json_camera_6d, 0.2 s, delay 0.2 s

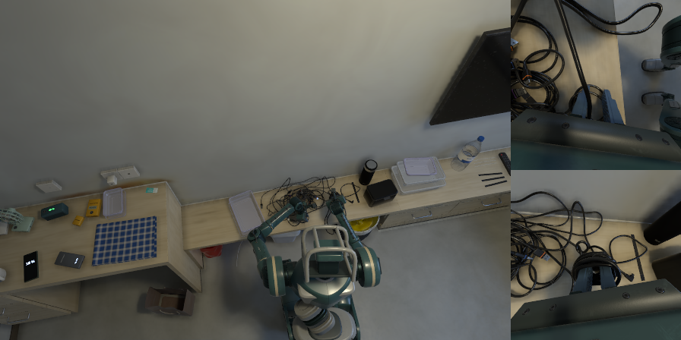R 492 164 2091, 18 -25 95, 87 -41 -27, 14. L 316 298 2096, 41 51 76, -17 86 -49, 24. Base. Camera 1998, -7 -50 -86
{"right": {"position": [0.492, 0.164, 2.091], "rotation": [-0.454, -0.879, -0.145, 0.873, -0.406, -0.271], "gripper": 0.014}, "left": {"position": [0.316, 0.298, 2.096], "rotation": [0.897, -0.067, -0.437, -0.173, 0.856, -0.487], "gripper": 0.024}, "base": [0.000, 0.000, 0.000]}

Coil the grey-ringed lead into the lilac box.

{"right": {"position": [0.503, 0.169, 2.068], "rotation": [-0.435, -0.870, -0.232, 0.868, -0.337, -0.365], "gripper": 0.000}, "left": {"position": [0.313, 0.300, 2.099], "rotation": [0.897, -0.067, -0.437, -0.173, 0.856, -0.487], "gripper": 0.016}, "base": [0.000, 0.000, 0.000]}
